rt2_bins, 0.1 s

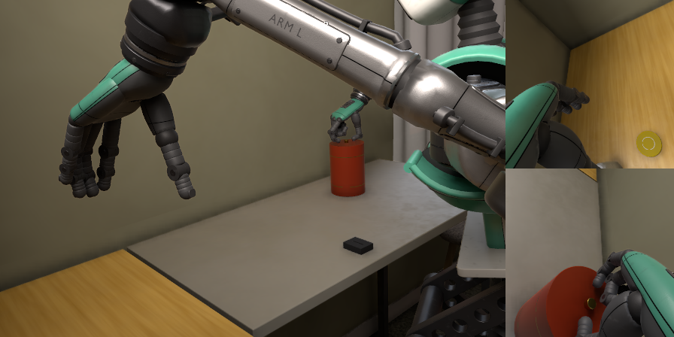R 445 -529 160, 2 2 -100, 68 73 3, 24, tips 16 20 106, 16 74 107, 6 44 74, -10 40 65, -21 39 59. L 356 496 346, -1 -1 -100, -100 -1 1, 96, tips 15 12 123, 21 -106 124, 4 -106 125, -13 -107 122, -28 -104 102. Base. Camera 24 850 477, 47 -85 -26, -88 -46 -8

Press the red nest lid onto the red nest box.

0 126 130 137 128 128 128 189 128 128 128 128 128 128 128 128 128 128 128 128 128 128 128 128 128 128 128 128 128 0 128 128 128 128 128 128 128 128 128 128 128 128 128 128 128 128 128 128
